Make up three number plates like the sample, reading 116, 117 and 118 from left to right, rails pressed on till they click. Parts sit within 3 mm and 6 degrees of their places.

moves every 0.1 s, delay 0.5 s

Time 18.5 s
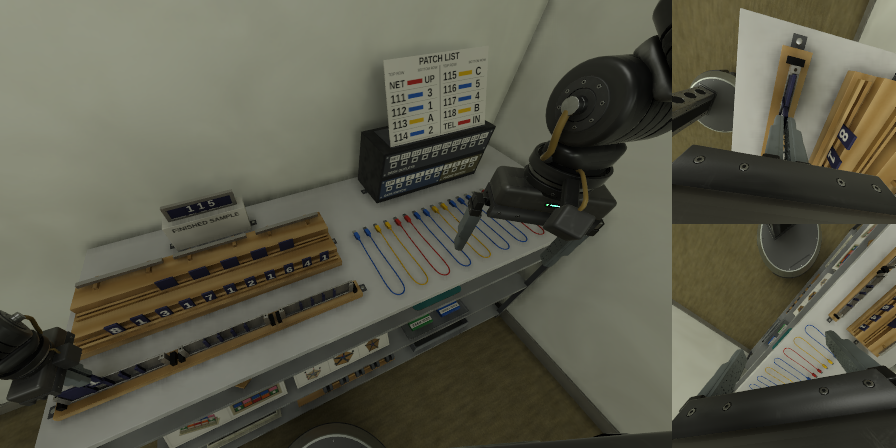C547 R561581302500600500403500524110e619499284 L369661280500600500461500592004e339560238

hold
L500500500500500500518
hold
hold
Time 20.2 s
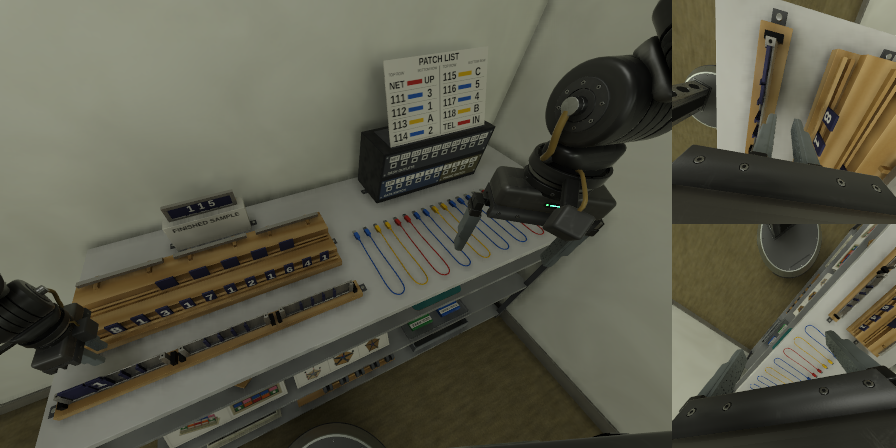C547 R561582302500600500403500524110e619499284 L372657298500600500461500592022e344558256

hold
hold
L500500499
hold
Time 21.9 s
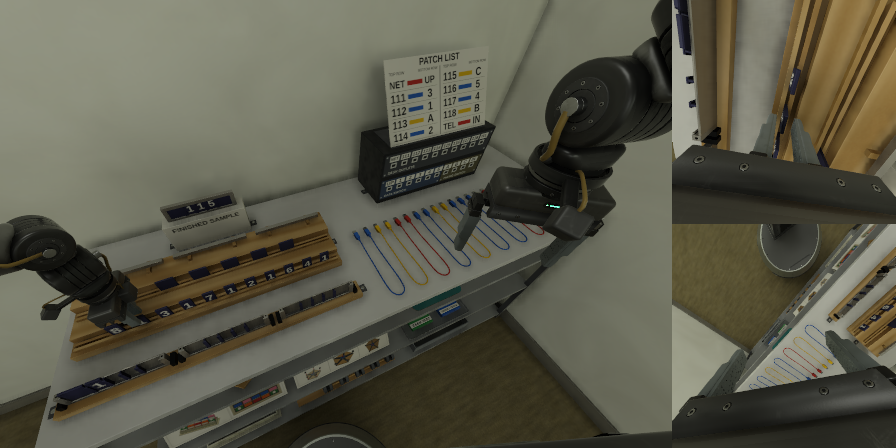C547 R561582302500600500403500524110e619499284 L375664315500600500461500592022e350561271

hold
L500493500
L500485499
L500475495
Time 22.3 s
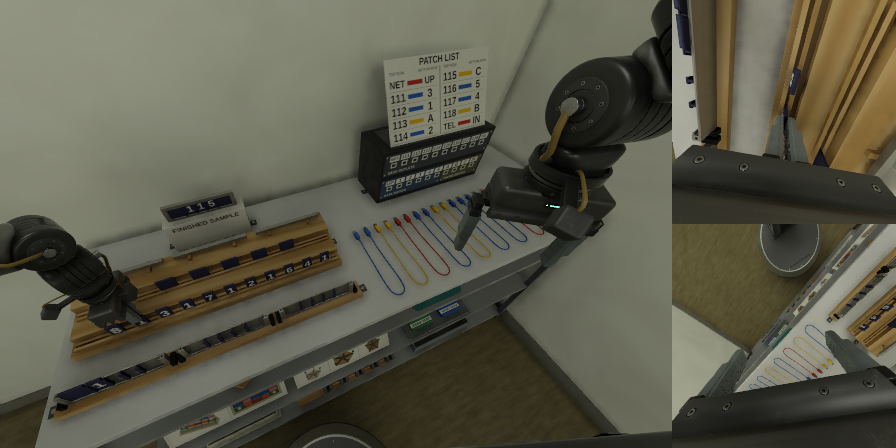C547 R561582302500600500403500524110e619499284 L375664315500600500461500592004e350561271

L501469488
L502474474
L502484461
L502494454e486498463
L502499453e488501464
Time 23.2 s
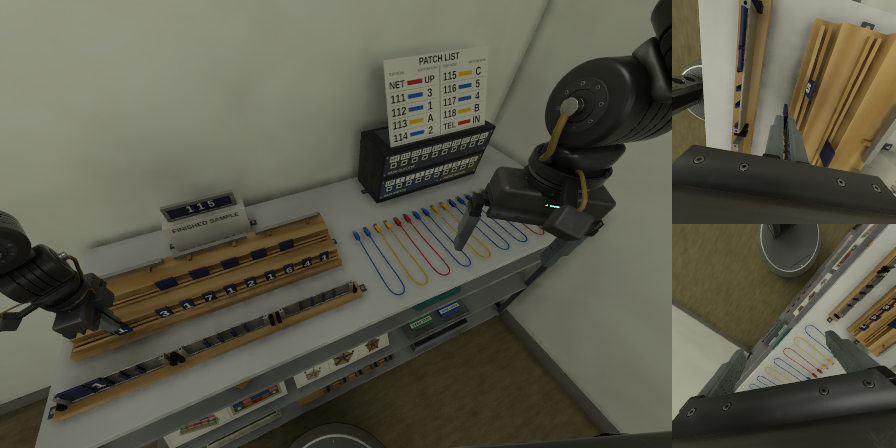C547 R561582302500600500403500524110e619499284 L375650300500600501461499592004e343556255

L500506495
L500503499
L500501501
hold
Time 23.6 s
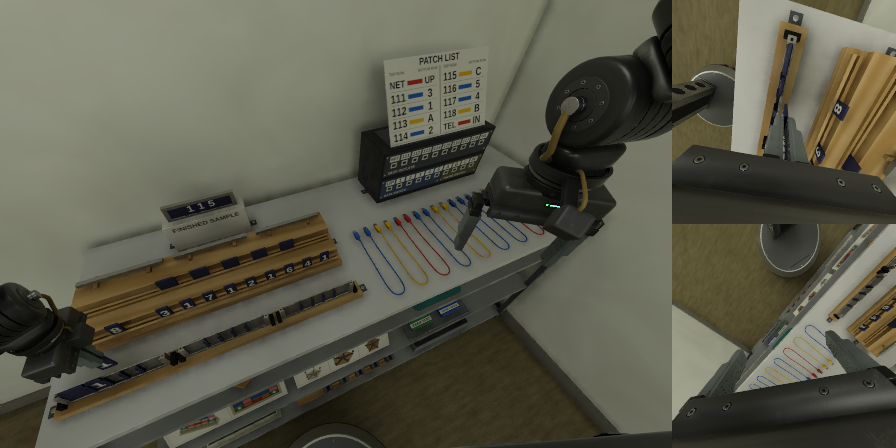C547 R561581302500600500403500524110e620499284 L376651285500600501461499592004e340557244

hold
L500501500
L500504500
L500508500
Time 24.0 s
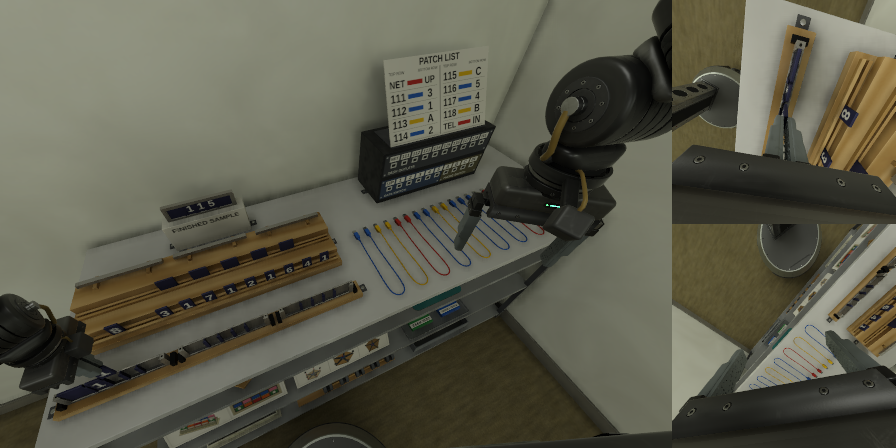C547 R561582302500600500403500524110e620499284 L376653283500600500461500592004e340557243

L500512500
L500517499
L500521500
L500518500
L500512500
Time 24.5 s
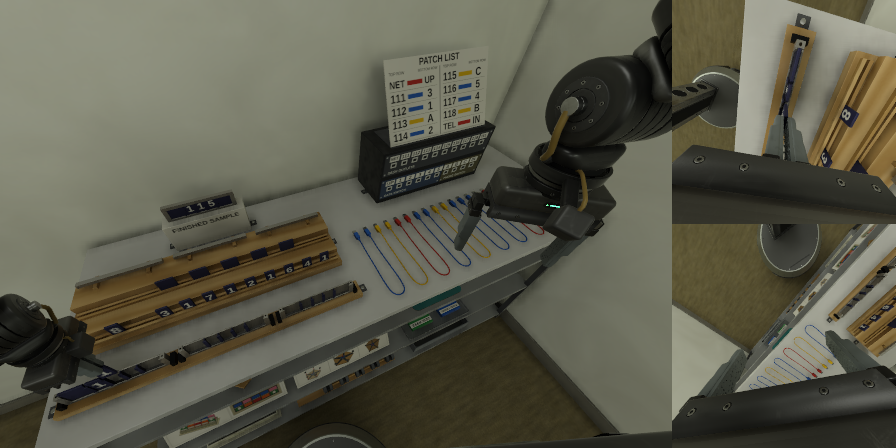C547 R561582302500600500403500524110e619499284 L376654284500600500461500592004e340558244

L500505500
hold
hold
hold
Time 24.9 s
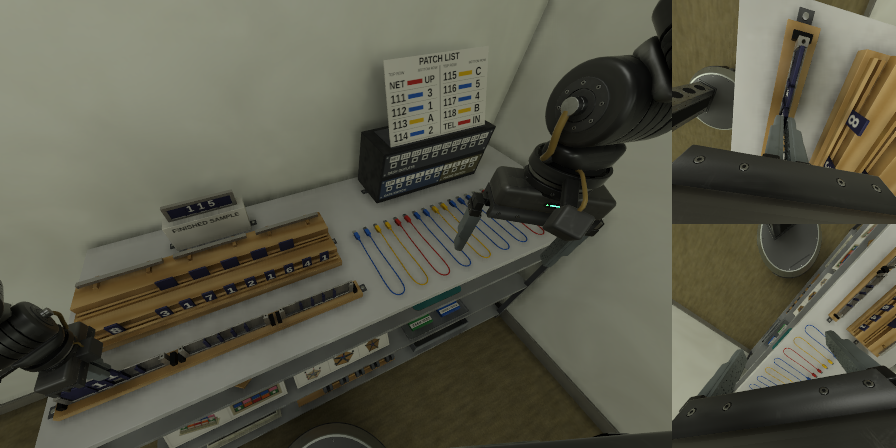C547 R561582302500600500403500524110e619499284 L376662283500600500461500592004e341560246

L500500500500500500518
hold
hold
hold
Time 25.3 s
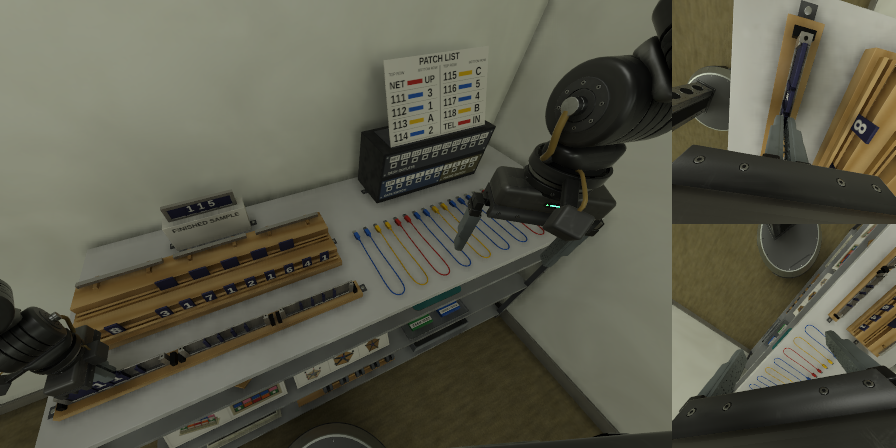C547 R561582302500600500403500524110e619499284 L376664283500600500461500592004e341561247

L500499500
L501492500
L504485503
L515483512
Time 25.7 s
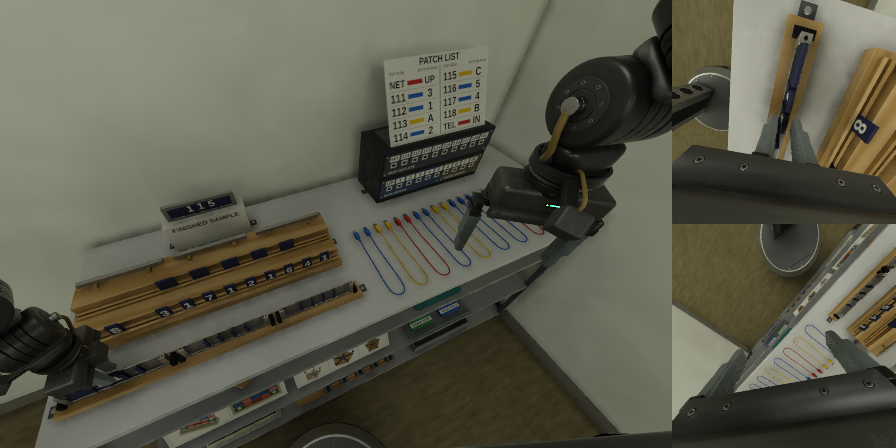C547 R561582302500600500403500524110e620499284 L376664283500600500461500592022e341561247

L528485522
L537491530e516494552
L541497533
L542500535
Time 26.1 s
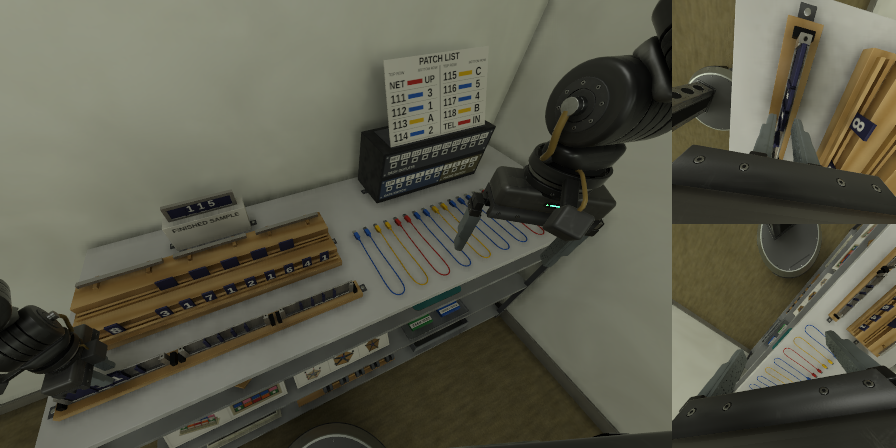C547 R561582302500600500403500524110e620499284 L377661284500600500461500592022e341560246

L542500533
L541500532
L542500532
L542500534e537498544
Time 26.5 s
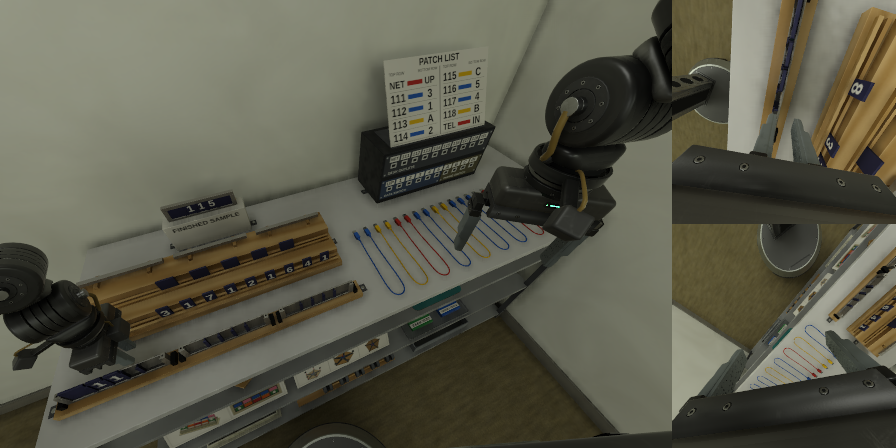C547 R561582302500600500403500524110e619499284 L391657295500600500461500592022e347558266

L542499534
L542499534
L542500533
L541500533
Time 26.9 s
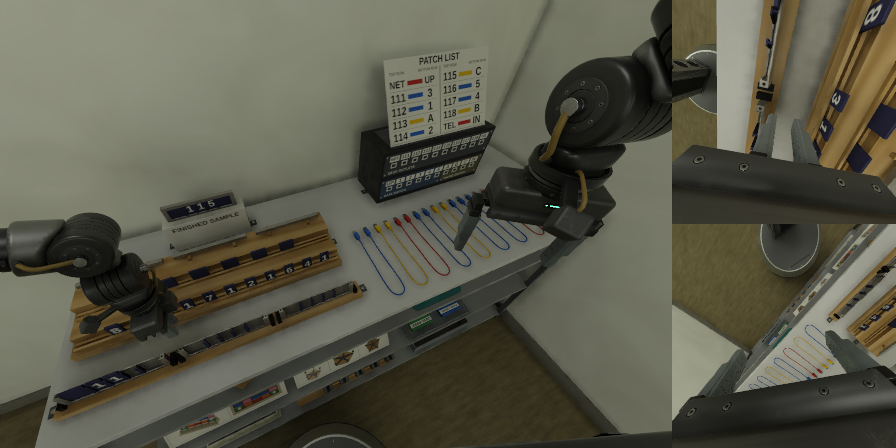C547 R561582302500600500403500524110e620499284 L409657310500600500461500592022e361559287

L541499533
L541499533
L542500533e546500522
L542500534e548501520
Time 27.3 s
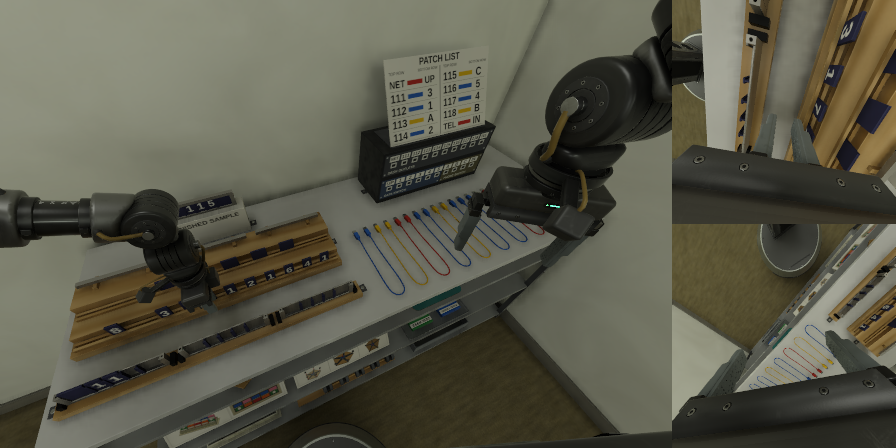C547 R561582302500600500403500524110e619499284 L428657324500600500461500592022e378559303

L541500533e548500516
L538501530
L533502526
L523505518
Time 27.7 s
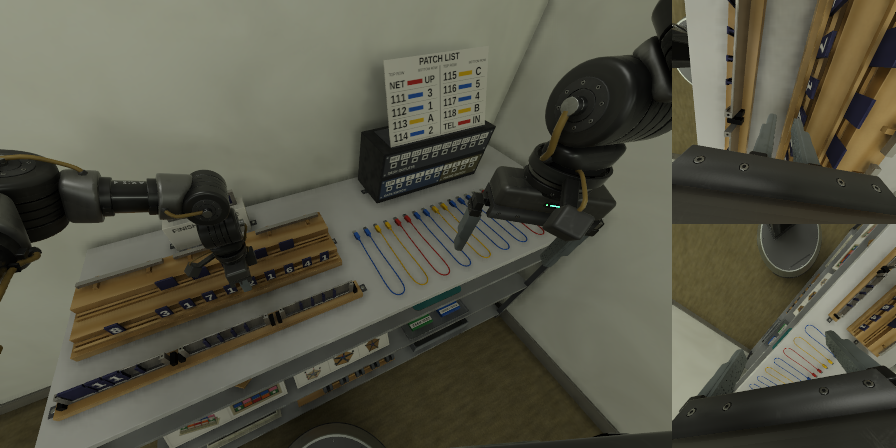C547 R561582302500600500403500524110e619499284 L446657338500600500461500592022e398560313

L512506511
L504505505
L500503501
hold
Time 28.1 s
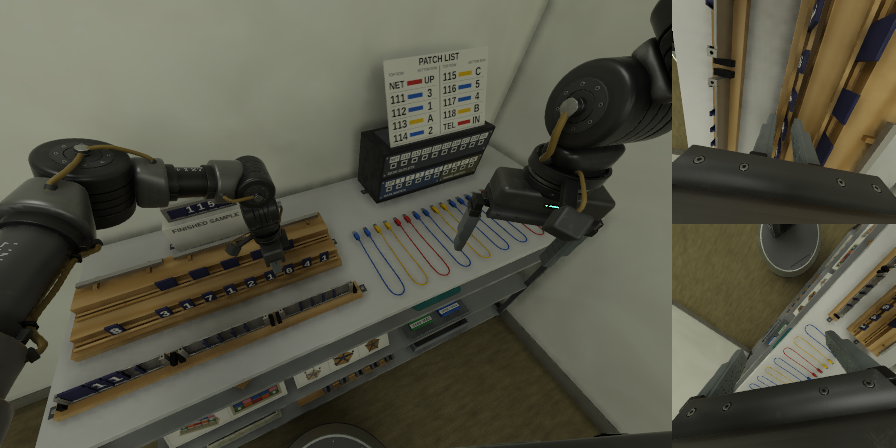C547 R561582302500600500403500524110e619499284 L462658351500600500461500592022e418561319

hold
hold
L500504500
L500508500
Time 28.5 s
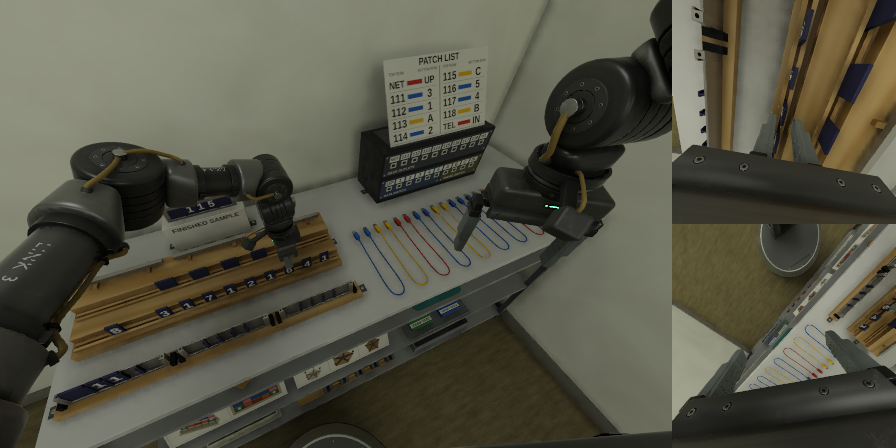C547 R561582302500600500403500524110e619499284 L465660354500600500461500592022e423563320

L499510499
L499509499
hold
hold
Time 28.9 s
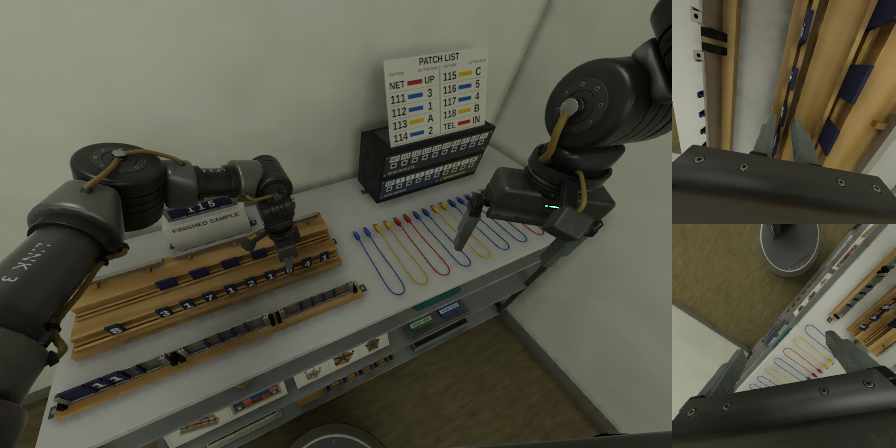C547 R561582302500600500403500524110e619499284 L465660354500600500461500592022e423564320

L500500500500500500478
hold
hold
hold
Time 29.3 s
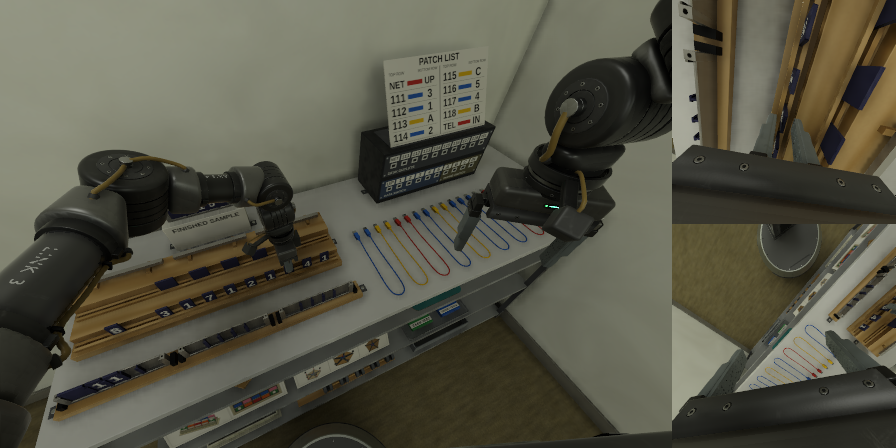C547 R561582302500600500403500524110e620499284 L465664353500600500461500592022e423566319

hold
hold
L500492499
L499483499
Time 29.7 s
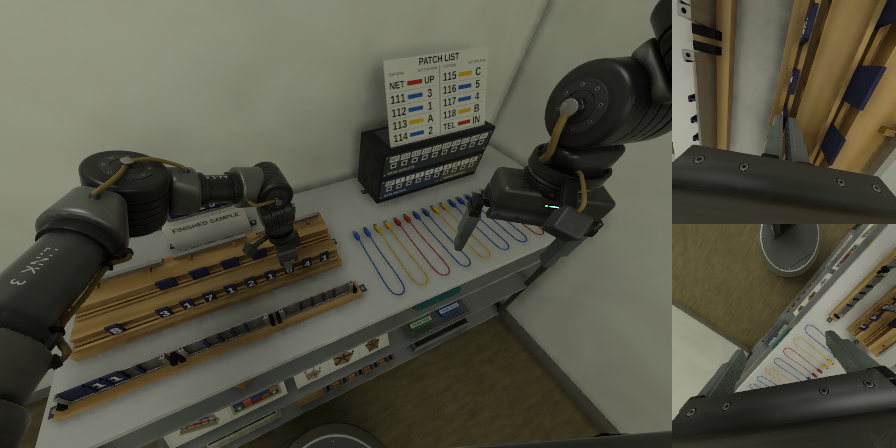C547 R561582302500600500403500524110e619499284 L465664354500600500461500592004e423566319

L494473495
L488468489
L476474480
L465487471e456486490
L459496467
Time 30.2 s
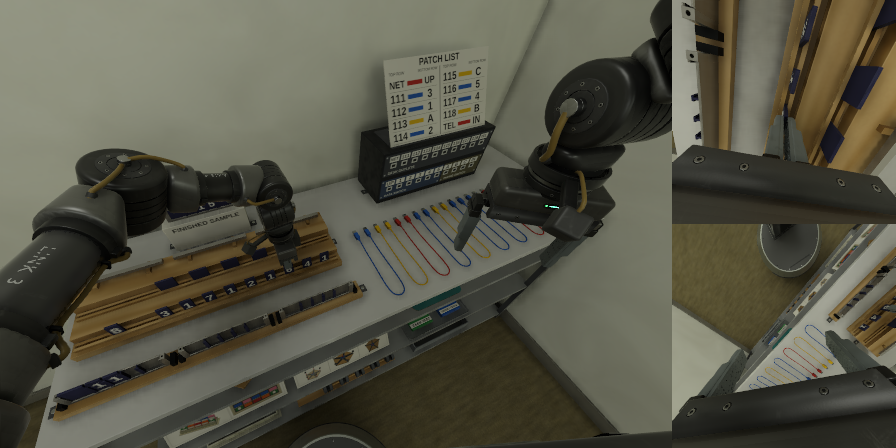C547 R561582302500600500403500524110e619499284 L465661353500600500461500592004e422564319

L458499466
L459500466
L460500465
L460500465
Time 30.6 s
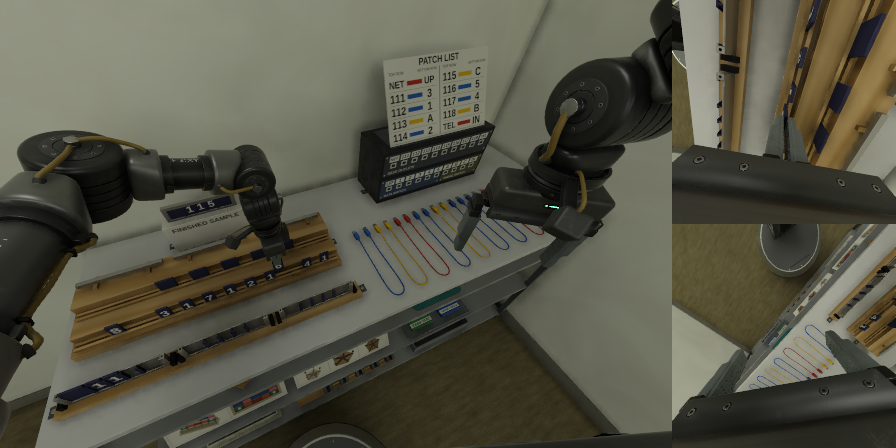C547 R560582302500600500403500524110e619499284 L455650346500600501461499592004e408556317

L459500465
L459500466
L459501466e461498467
L459501465e462497464
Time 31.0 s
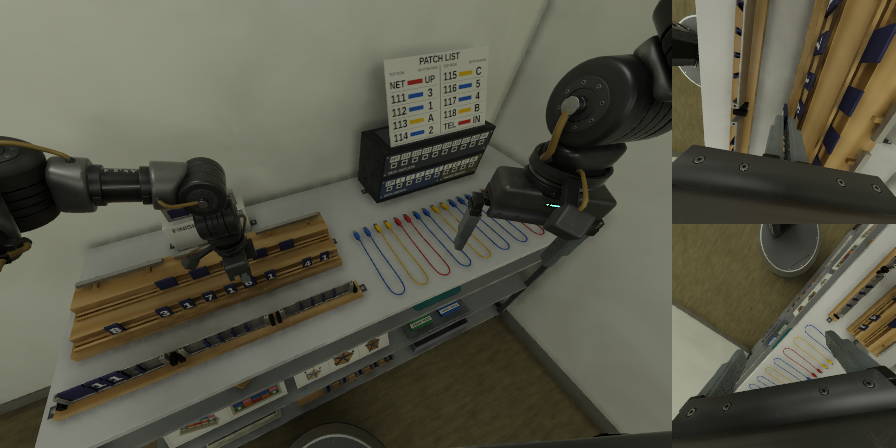C547 R561581302500600500403500524110e620499284 L438650331500600501461499592004e388555309

L460500466e463498461
L460499467e466500458
L459500466e466501453
L460501465e469502450
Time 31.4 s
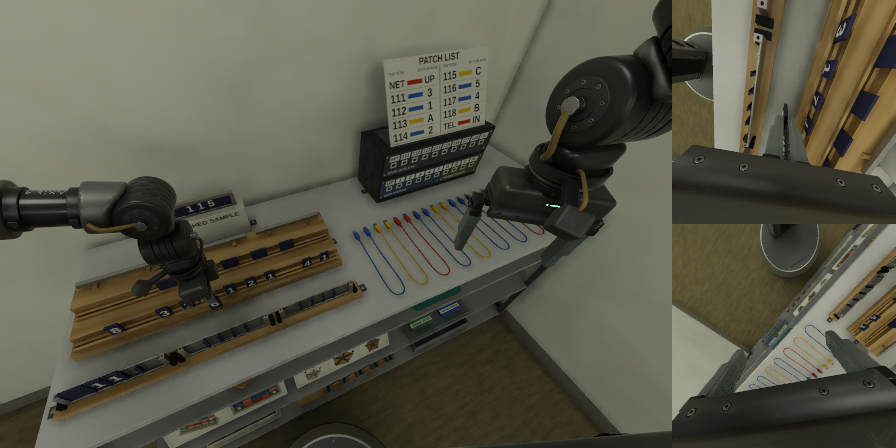C547 R561581302500600500403500524110e620499284 L420650317500600500461500592004e370555296

L460500466e472501447
L463501469
L469503473
L479505482
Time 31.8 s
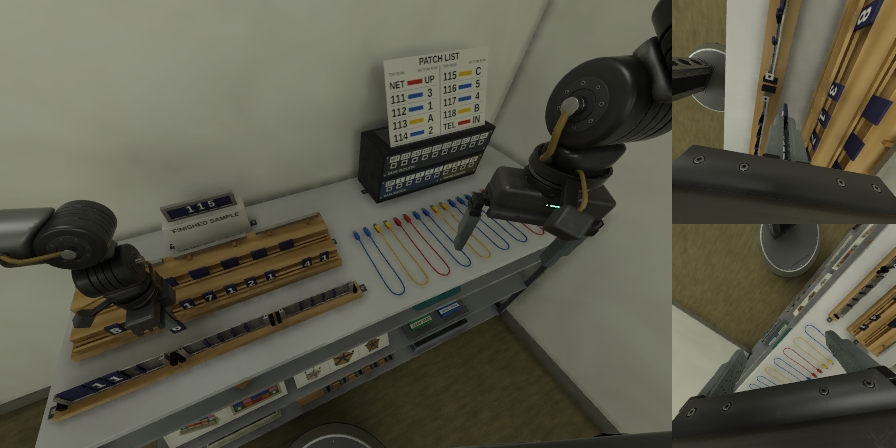C547 R561582302500600500403500524110e619499284 L403650302500600500461500592004e354555277

L489506491
L496505498
L499503500
hold
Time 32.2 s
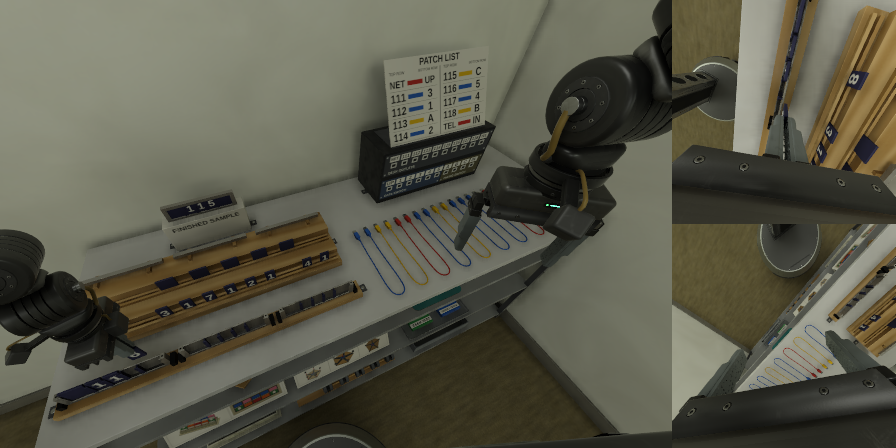C547 R561581302500600500403500524110e620499284 L387651289500600500461500592004e344556255

hold
hold
L501502500
L501505500
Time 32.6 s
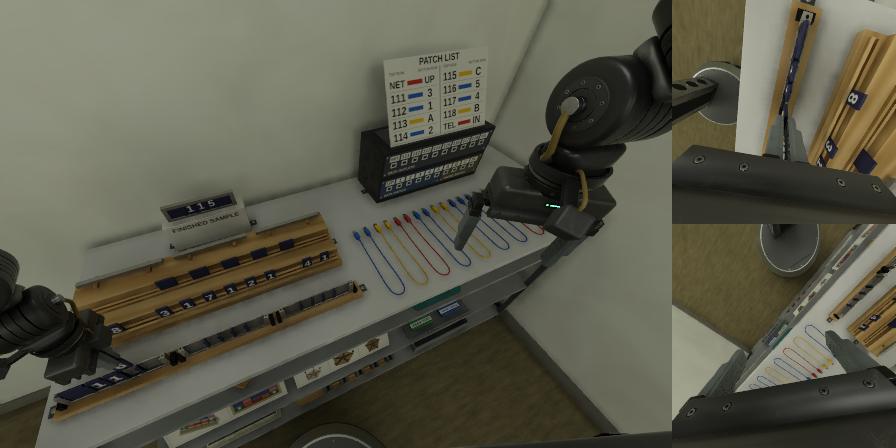C547 R561582302500600500403500524110e619499284 L384653287500600500461500592004e342557251

L500509500
L500512500
L500517499
L500521500
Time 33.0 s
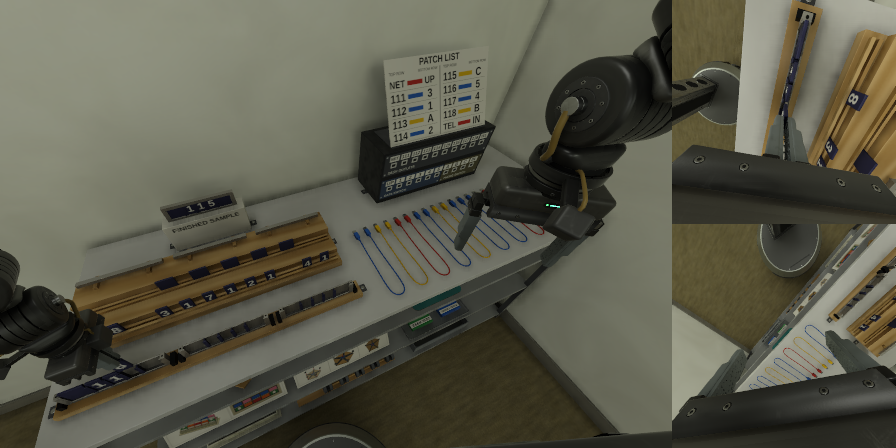C547 R561581302500600500403500524110e620499284 L384653287500600500461500592004e342557252

L500518500
L500512500
hold
L500501500
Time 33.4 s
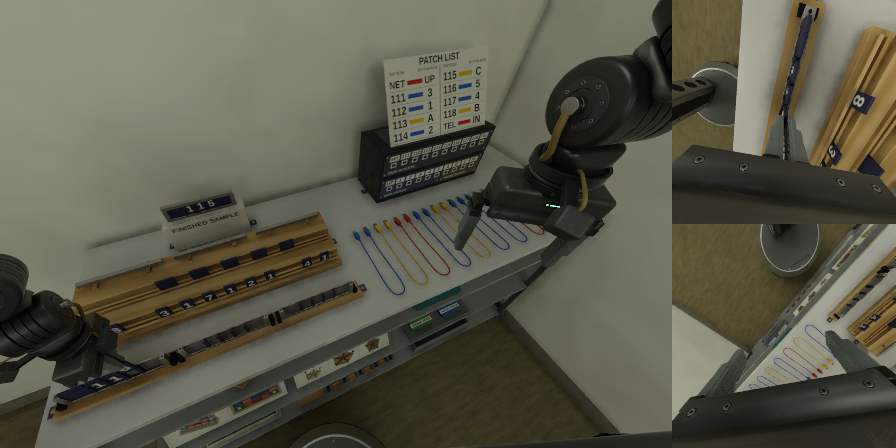C547 R561582302500600500403500524110e619499284 L384659286500600500461500592004e343559253

hold
hold
L500501500500500500518
hold
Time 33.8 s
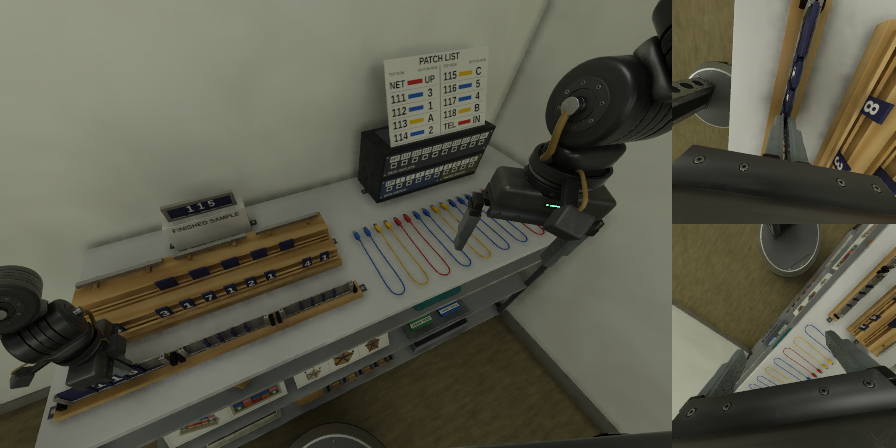C547 R561582302500600500403500524110e619499284 L384664286500600500461500592004e343562255

hold
hold
hold
L500499500
L500498500
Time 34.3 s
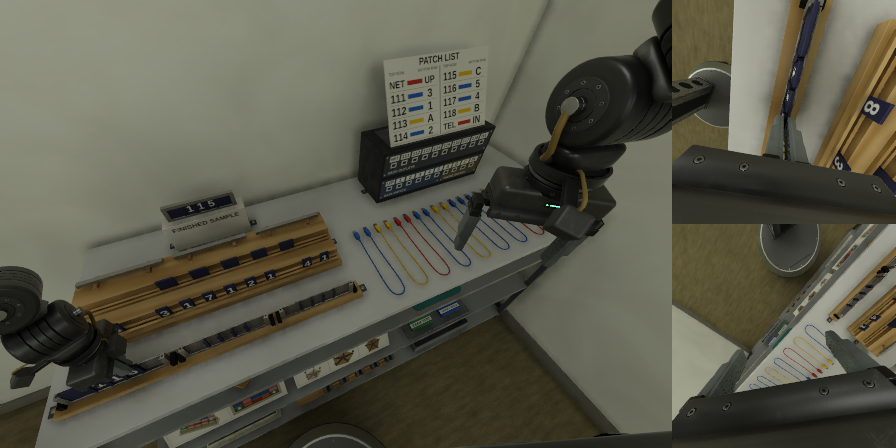C547 R561582302500600500403500524110e619499284 L384664287500600500461500592009e343562255

L500491500
L500483502
L500476511
L500474522e503486512
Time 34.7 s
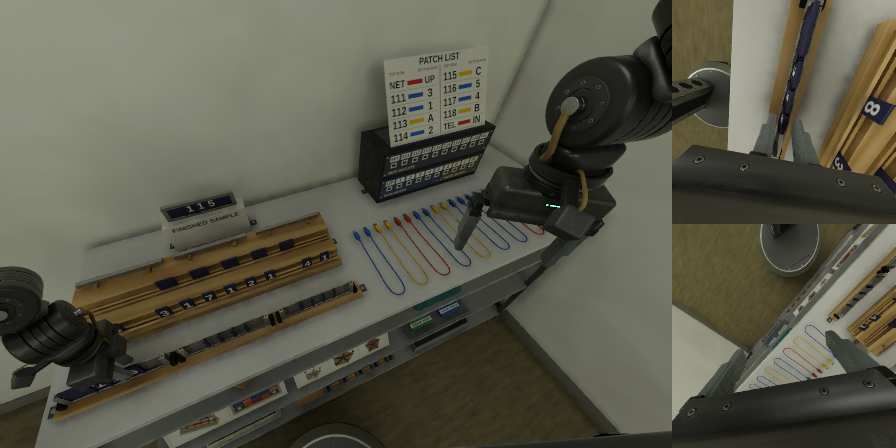C547 R561582302500600500403500524110e620499284 L384664287500600500461500592022e343562255

L500481537e507486525
L499492549
L499499554
L499500556
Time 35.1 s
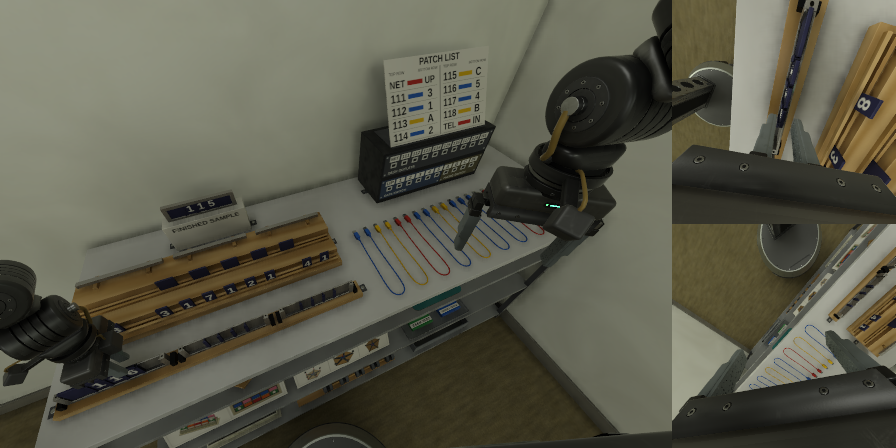C547 R561582302500600500403500524110e620499284 L384658288500600500461500592022e343560254

L499500554
L499500553
L499500550e523497536
L500502544
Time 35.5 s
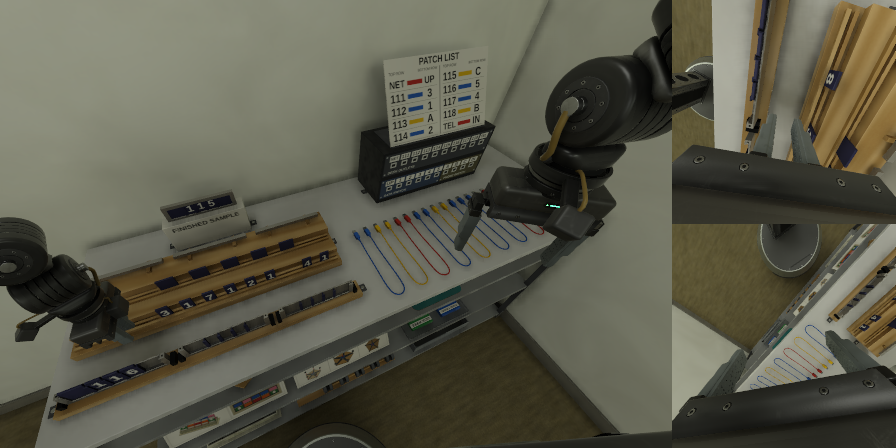C547 R561581302500600500403500524110e619499284 L383653307500600500461500592022e348556267

L500505531
L500507518
L499505506
L499502501
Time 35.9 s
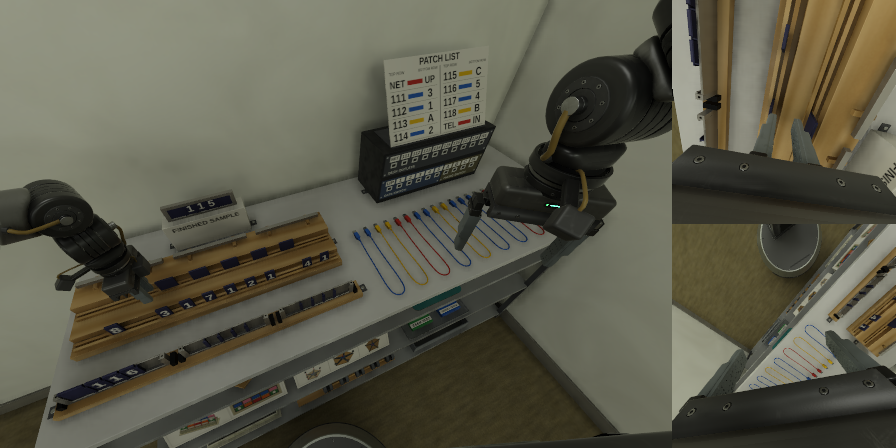C547 R561581302500600500403500524110e620499284 L383653330500600499461501592022e358556283

hold
L500500500
hold
hold
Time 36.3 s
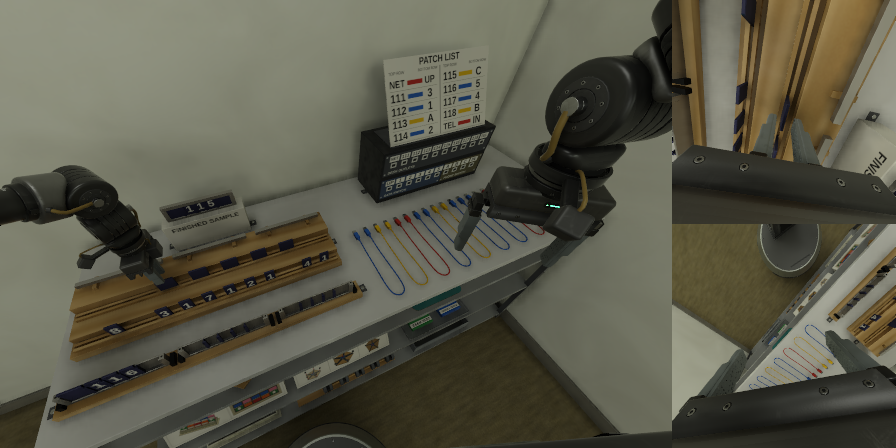C547 R561582302500600500403500524110e619499284 L383655339500600500461500592022e363557289

L500504500
L500508499
L500510499
L500509500
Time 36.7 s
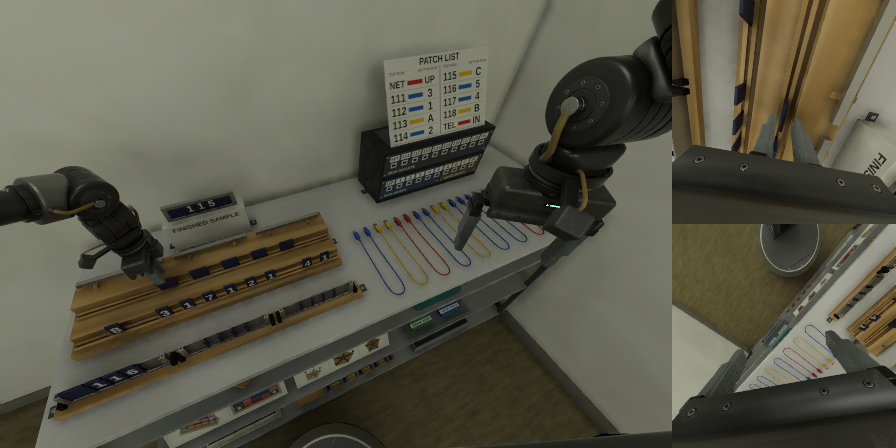C547 R561582302500600500403500524110e619499284 L383656339500600500461500592022e363557290

L501505500
hold
hold
L500500500500500500478
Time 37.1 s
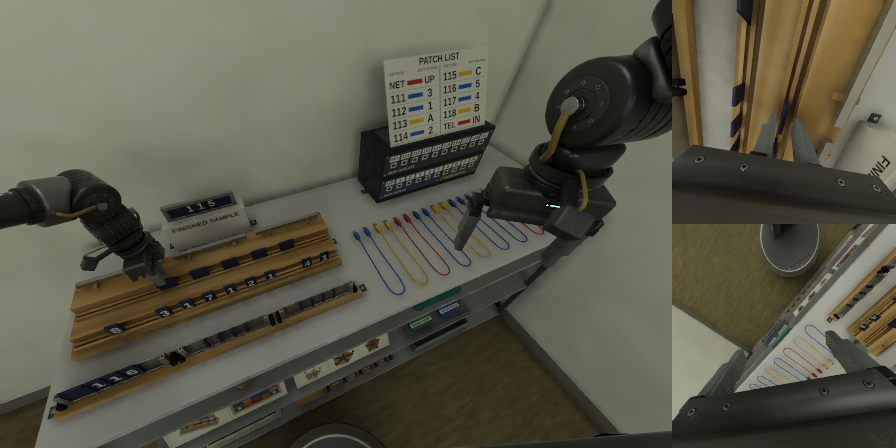C547 R561582302500600500403500524110e620499284 L383658339500600500461500592022e364559290

hold
hold
hold
hold
hold
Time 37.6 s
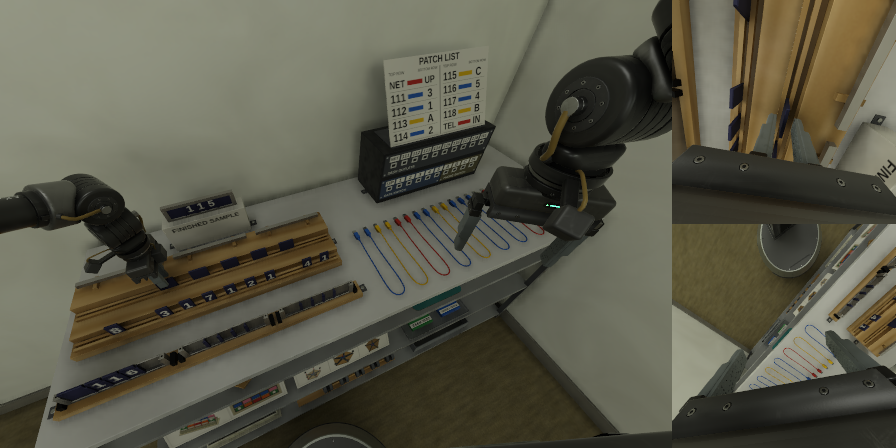C547 R561582302500600500403500524110e619499284 L383660339500600500461500592022e364560290

hold
hold
L499492499
L500484498
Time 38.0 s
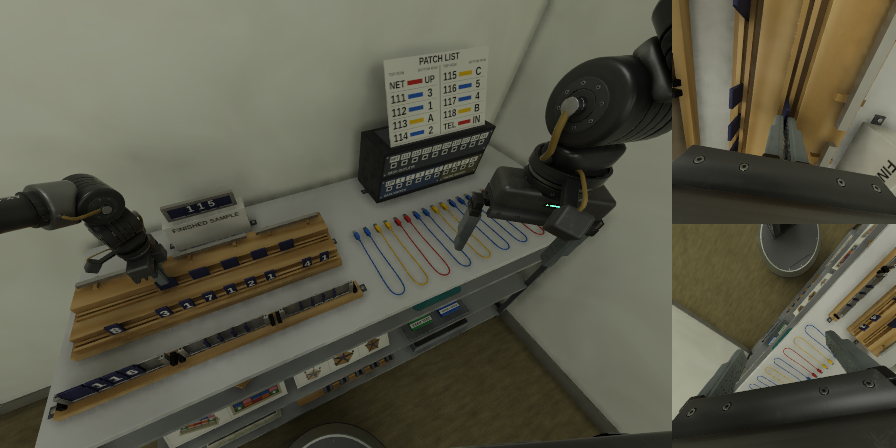C547 R561582302500600500403500524110e619499284 L383660339500600500461500592004e364560290

L502476489
L505474478
L507482464
L509493453e480495472
L510500449e481498472
L511501448
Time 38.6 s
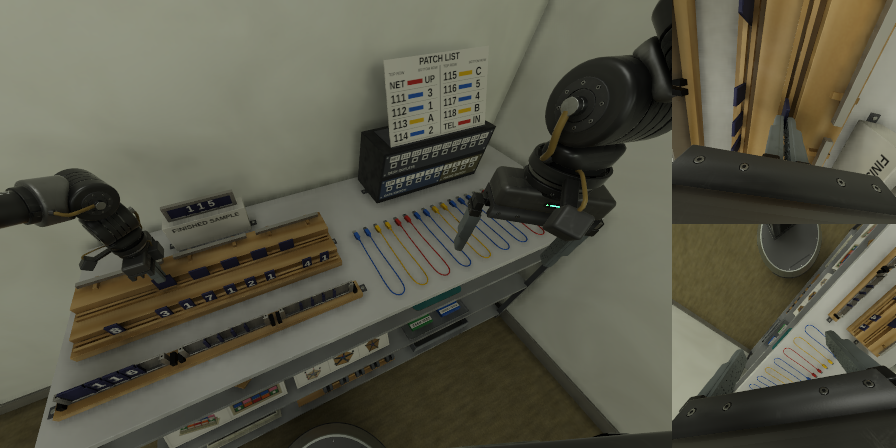C547 R561582302500600500403500524110e620499284 L384654337500600500461500592004e362556288

L512502448
L511503449
L510502454
L509504459
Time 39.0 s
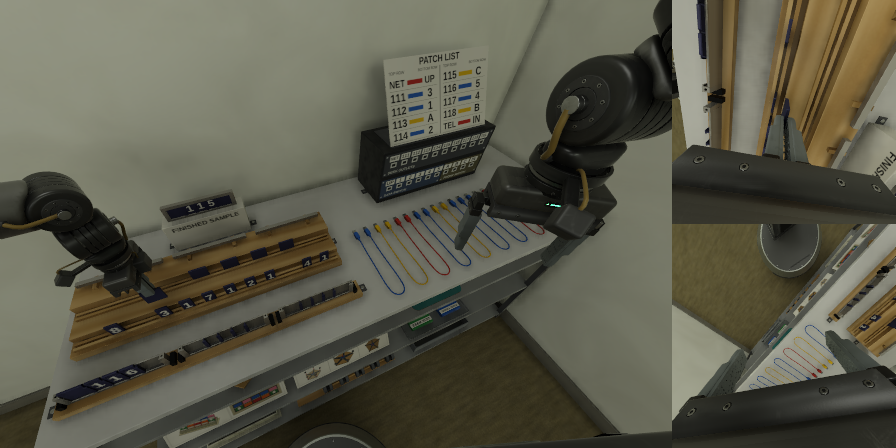C547 R561581302500600500403500524110e620498284 L387649320500600501461499592004e354553277

L506506473
L503507485
L501506495
hold
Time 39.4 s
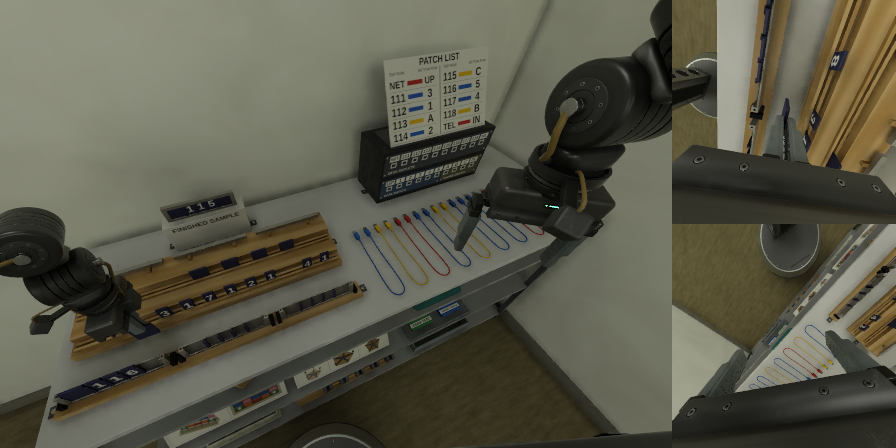C547 R561582302500600500403500524110e619499284 L392650298500600501461499592004e347556266

L500501501
hold
hold
hold
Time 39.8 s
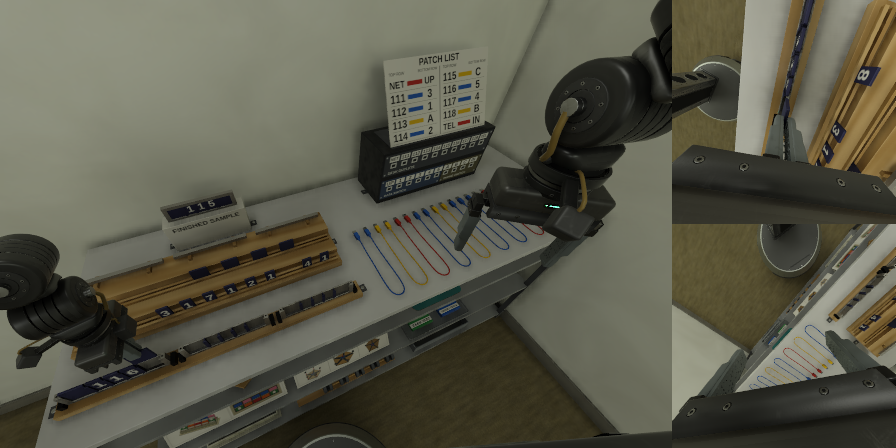C547 R561582302500600500403500524110e620499284 L393653290500600500461500592004e346558263

L501502500
L501504500
L500508500
L500512499e501503503
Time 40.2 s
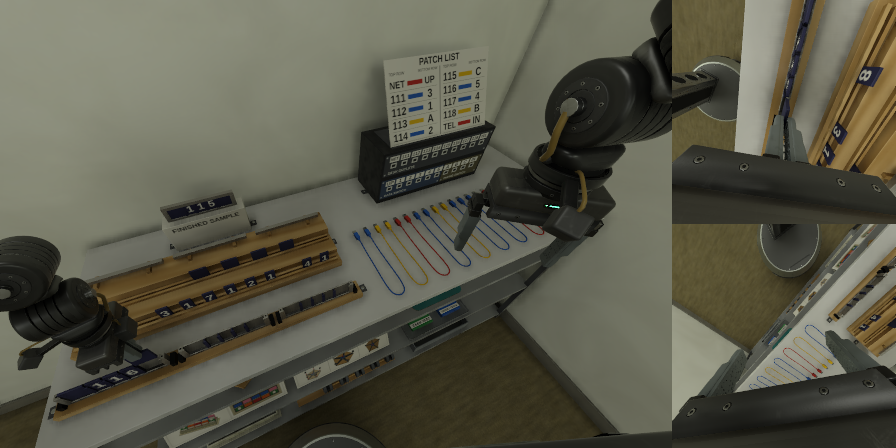C547 R561582302500600500403500524110e619499284 L393653291500600500461500592004e346558263

L500517499e502504505
L500521500e502508505
L500518500
L500512500
